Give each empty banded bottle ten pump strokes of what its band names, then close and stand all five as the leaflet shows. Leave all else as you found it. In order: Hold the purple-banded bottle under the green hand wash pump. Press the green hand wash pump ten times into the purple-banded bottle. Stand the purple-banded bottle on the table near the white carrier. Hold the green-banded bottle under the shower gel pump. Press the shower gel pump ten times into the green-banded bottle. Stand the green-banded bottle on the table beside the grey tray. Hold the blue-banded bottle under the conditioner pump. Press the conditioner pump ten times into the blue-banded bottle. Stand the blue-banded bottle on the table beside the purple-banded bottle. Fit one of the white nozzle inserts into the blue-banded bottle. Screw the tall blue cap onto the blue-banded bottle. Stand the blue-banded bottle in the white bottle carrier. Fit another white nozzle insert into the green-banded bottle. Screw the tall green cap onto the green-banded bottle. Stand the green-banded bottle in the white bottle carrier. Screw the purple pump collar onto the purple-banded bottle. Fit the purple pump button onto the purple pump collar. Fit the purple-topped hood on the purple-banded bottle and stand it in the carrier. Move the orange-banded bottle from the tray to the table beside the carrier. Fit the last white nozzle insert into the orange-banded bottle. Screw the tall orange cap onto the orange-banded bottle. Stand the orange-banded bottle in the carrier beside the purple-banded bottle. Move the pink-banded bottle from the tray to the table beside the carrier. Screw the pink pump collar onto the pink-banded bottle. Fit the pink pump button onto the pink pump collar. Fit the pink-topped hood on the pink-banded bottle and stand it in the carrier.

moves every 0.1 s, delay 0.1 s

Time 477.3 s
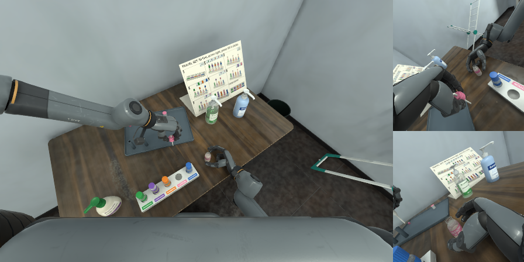C557 R515672322412541524526500596055t517511624i527582625m506582624r487540566e572616212 L477638330500600500407500463015t517470623i525438624m506437624r486457556e396532294 E500557

L562498490501494500500
L558499490501494500500
L548500492500495499500
L534501494500497499500
L520504497501498499500
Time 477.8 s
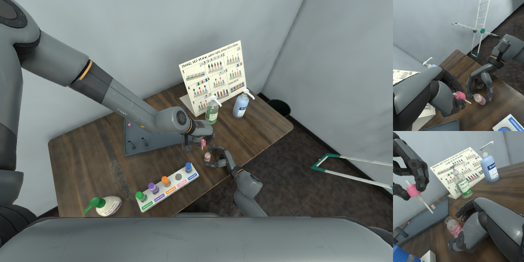C557 R515672322412541524526500596055t517511624i527582625m506582624r487540566e571616212 L509638324500600499412499453016t517470623i525438624m506438624r486457556e427525309 E500557

L508510499501498500500t503471489i499515495m500515493
L501510499t502479493i499511497m500512495
L499505500
L500501500t502478492i499511496
hold
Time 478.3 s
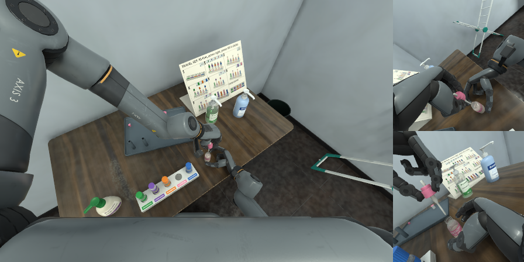C557 R515672322412541524526500596055t517511624i527582625m506582624r487540566e571616212 L514642323500600500413500451016t516470623i525438624m506437624r486457556e433528311 E500557

hold
hold
hold
hold
hold
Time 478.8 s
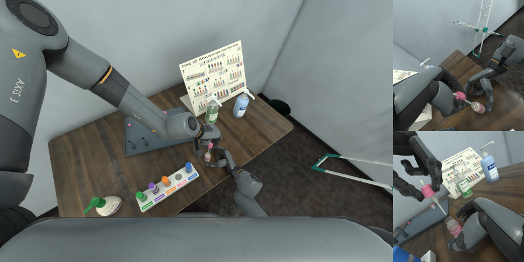C557 R515672322412541524526500596055t517511624i527582625m506582624r487540566e571616212 L514642323500600500413500451016t516470623i525438624m506437624r486457556e433528311 E500557

hold
L499503498500500499500
L498507496
L498512497501500499500
L499518499
